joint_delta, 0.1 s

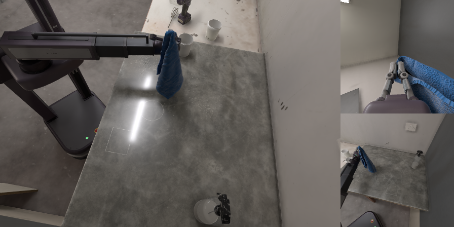R joints -51 123 108 -150 -101 -18, 549 463 1275, 27 -46 85, 43 -73 -53, 2. Torso joints 610. Camera 1000 -11 1809, -30 37 -88, 68 73 8

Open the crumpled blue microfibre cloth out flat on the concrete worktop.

R490502502491498489499
